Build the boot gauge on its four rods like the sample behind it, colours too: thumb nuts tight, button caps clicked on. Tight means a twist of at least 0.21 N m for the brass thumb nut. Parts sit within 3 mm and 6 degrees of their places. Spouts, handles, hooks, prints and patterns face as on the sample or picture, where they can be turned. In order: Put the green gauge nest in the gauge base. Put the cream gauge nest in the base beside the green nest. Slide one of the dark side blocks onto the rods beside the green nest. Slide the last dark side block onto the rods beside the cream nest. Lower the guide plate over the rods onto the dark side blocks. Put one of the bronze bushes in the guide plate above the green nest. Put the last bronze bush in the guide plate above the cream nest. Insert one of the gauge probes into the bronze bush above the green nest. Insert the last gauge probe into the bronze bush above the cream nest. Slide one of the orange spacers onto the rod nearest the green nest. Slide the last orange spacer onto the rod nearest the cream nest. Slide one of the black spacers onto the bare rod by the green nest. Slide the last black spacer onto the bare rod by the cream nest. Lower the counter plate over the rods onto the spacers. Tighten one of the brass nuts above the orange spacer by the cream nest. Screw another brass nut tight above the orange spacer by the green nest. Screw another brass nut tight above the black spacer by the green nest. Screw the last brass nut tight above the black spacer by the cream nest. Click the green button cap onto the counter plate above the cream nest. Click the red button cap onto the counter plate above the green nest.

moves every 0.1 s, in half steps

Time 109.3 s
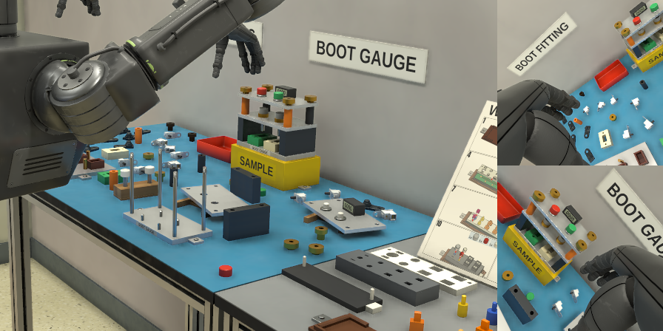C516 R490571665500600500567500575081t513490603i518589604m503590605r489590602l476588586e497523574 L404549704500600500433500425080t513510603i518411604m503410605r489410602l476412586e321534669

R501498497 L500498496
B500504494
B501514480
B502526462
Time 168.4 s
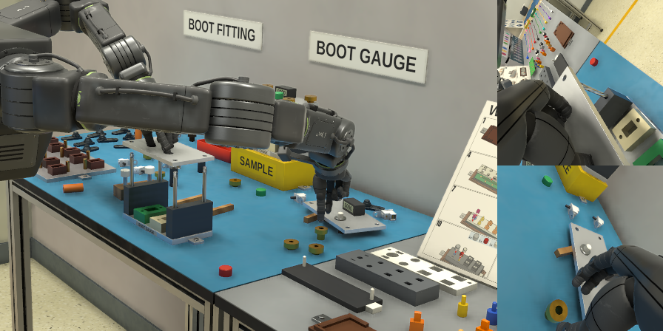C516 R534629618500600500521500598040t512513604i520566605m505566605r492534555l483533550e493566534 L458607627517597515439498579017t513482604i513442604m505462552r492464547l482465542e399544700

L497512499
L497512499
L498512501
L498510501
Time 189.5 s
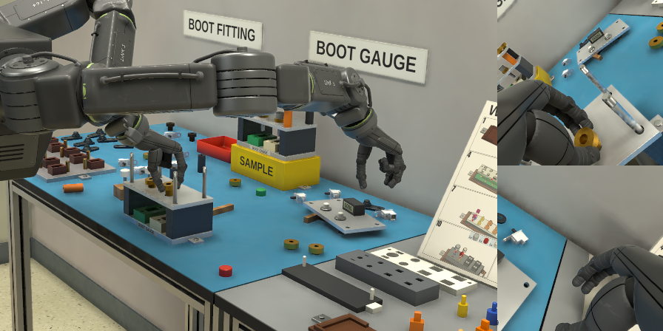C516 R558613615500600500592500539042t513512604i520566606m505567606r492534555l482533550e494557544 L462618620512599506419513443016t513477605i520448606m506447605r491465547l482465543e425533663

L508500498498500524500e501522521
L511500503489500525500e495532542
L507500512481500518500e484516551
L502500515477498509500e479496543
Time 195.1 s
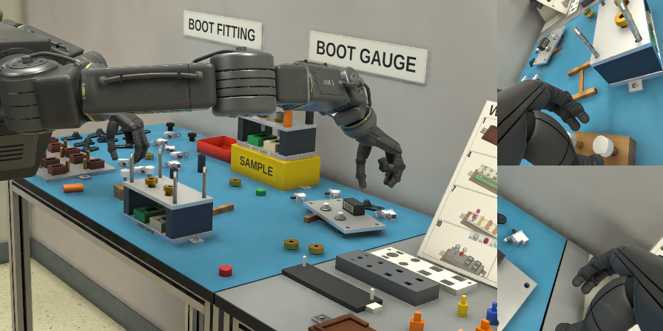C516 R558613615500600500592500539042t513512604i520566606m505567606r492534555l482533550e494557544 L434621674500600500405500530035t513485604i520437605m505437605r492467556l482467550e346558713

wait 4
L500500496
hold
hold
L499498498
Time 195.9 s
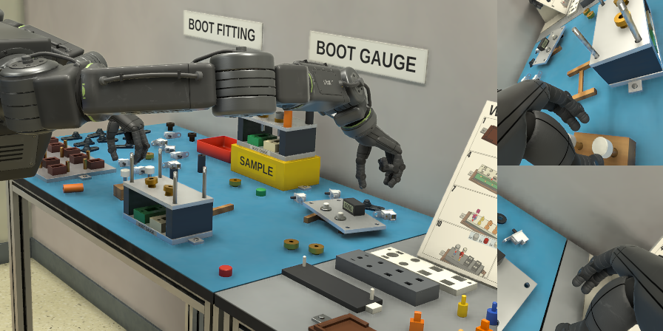C516 R558613615500600500592500539042t513512604i520566606m505567606r492534555l482533550e494557544 L434621673500600500405500530035t513485604i520437605m505437605r492467556l482467550e347558713

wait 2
L497510499
L497524499
L497534499502498499500
L497536499t500498500i500503500m500503500
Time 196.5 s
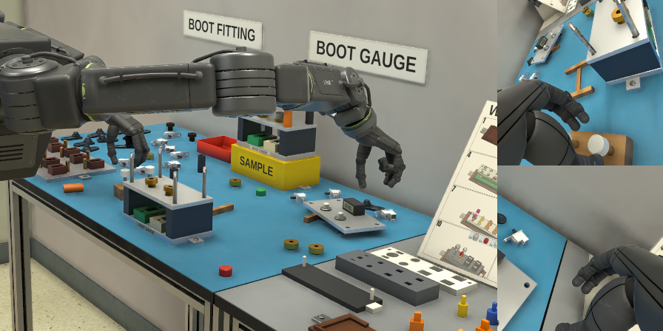C516 R558613615500600500592500539042t513512604i520566606m505567606r492534555l482533550e494557544 L434624673500600500405500530035t513485604i520437605m505437605r492467556l482467550e347559713

L498530501t500496500i500505500m500505500
L499522498i500505500m500505500
L499512498t499496500i500505500m500505500
Lt499497500i500505500m500505500
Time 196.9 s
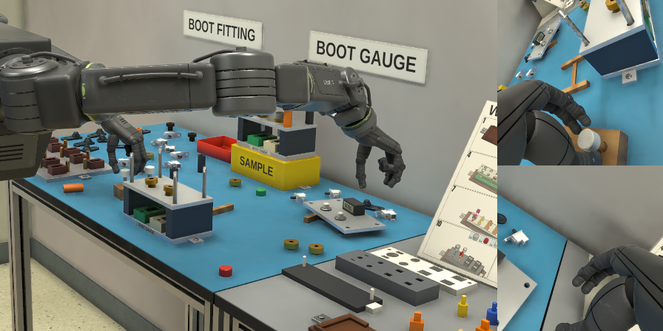C516 R558613615500600500592500539042t513512604i520566606m505567606r492534555l482533550e494557544 L434628674500600500404500530027t513481604i520442605m505442605r492467556l482467550e348561713

Lt500497500i500505500m500505500
Lt500496500i500505500m500505500
Li500505500m500505500
Lt500496500i500505500m500505500
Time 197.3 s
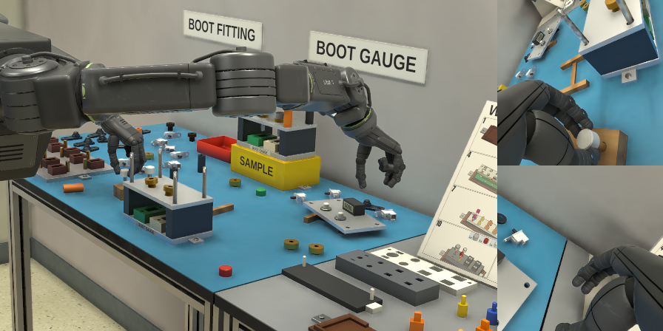C516 R558613615500600500592500539042t513512604i520566606m505567606r492534555l482533550e494557544 L434628673500600500404500529017t513478604i520448606m505448606r492467556l482467550e348561713

Lt500499500i500501500m500501500
Lt501491498i499504499m500504498r500500499l500500499
L497498499t502482495i498507497m500507496r500500497l500500498
L497492499t502477492i498511496m499510495
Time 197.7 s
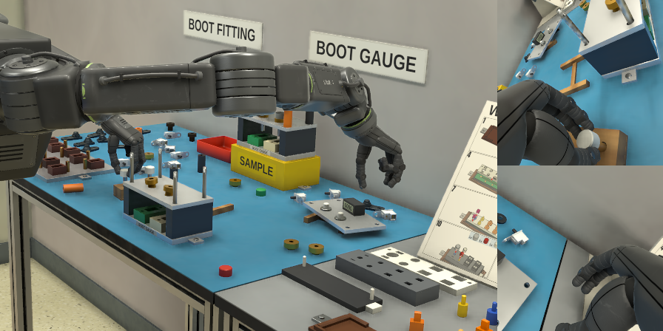C516 R558613615500600500592500539042t513512604i520566606m505567606r492534555l482533550e494557544 L434628673500600500404500529015t513477604i520449606m505450606r492467555l482467550e348561713

L499482498l501500498
L501468497t502478492i498512496m499511495r500500498l501500498
L504448491r500500498e503478498
L507430477r500500498l500500498e511466498
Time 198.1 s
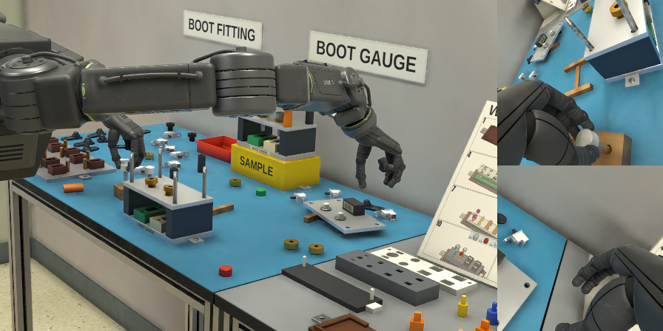C516 R558613615500600500592500539042t513512604i520566606m505567606r492534555l482533550e494557544 L434624673500600500404500529012t513475604i520450606m504450605r492467552l483467547e348560713

L521418448
L533418422500496500500r500500498l500500498
L545422399500480500500
L548430388500460500500
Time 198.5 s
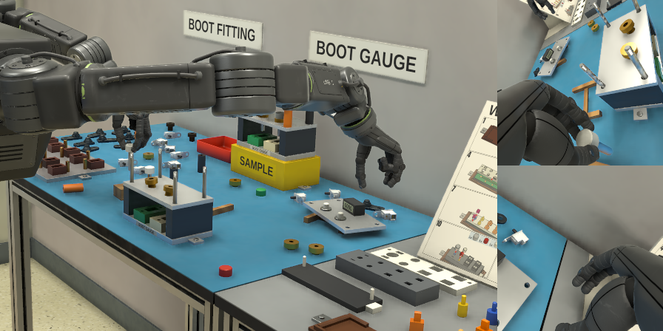C516 R558613615500600500592500539042t513512604i520566606m505567606r492534555l482533550e494557544 L439611663500600501404500526012t513475604i520450606m504450605r492467550l482467545e357552713

L548440388500440500500r500499498l500499499e660430468
L545450395499426498500e670428446
L541462404498420497500e668420422
L538472410498416497500e657402392
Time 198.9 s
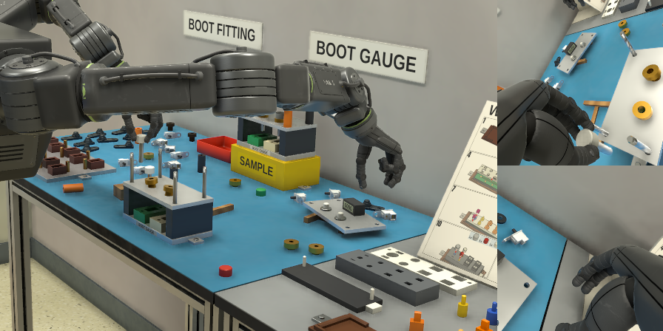C516 R558613615500600500592500539042t513512604i520566606m505567606r492534555l482533550e494557544 L447602646499600501401499489012t513475604i520450606m504450605r492466548l482466544e384540705

L532488421499420498500e637390366
L527504431499426498500t501479492i497512495r500499499l500499499e613394352
L518522452501444497500e581422373
L512530472501464497500e554454406
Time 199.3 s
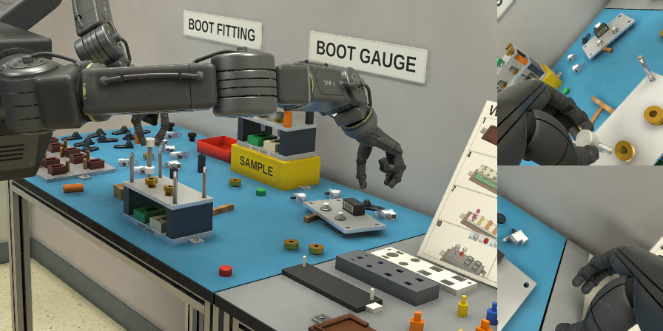C516 R558613615500600500592500539042t513512604i520566606m505567606r492534555l482533550e494557543 L452601635499600500412500453012t512475604i520450606m504450605r492465548l482465543e404523683

L503526489500482500500e528480449
Lr499499500e512492477
hold
hold
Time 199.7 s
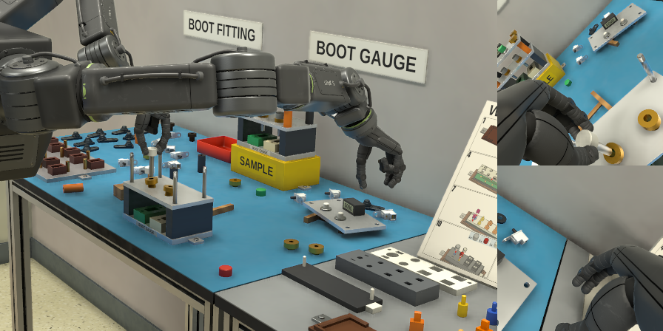C516 R558613615500600500592500539042t513512604i520566606m505567606r492534555l482533550e494557544 L453605632500600500418500443012t512475604i519450605m504450605r491465547l482465543e408520677

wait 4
L497500502
hold
hold
hold
L496498500500500496500
L494498501499500494500
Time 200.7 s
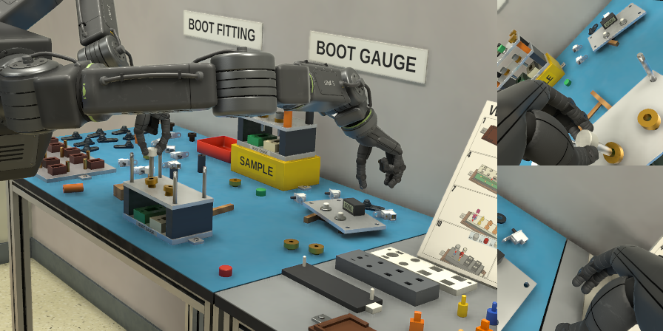C516 R558613615500600500592500539042t513512604i520566606m505567606r492534555l482533550e494557544 L453605632500600500418500443012t512475604i519450605m504450605r491464547l482465543e408520677

L494500501
L496502500498500497500
L496504500
L498506501
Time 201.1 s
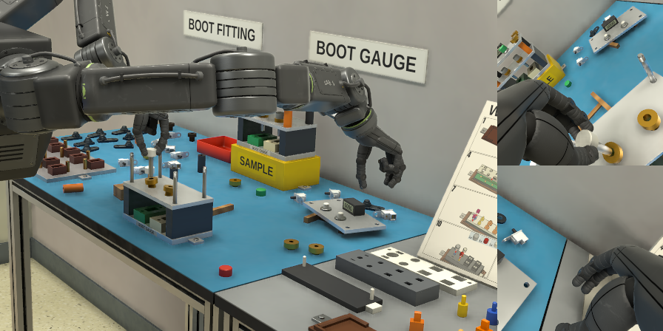C516 R558613615500600500592500539042t513512604i520566606m505567606r492534555l482533550e494557544 L452606632502600499418502443012t512475604i519450605m504450605r491464547l482465543e408520677

L498506501
L498506501
L497506499
L496506500
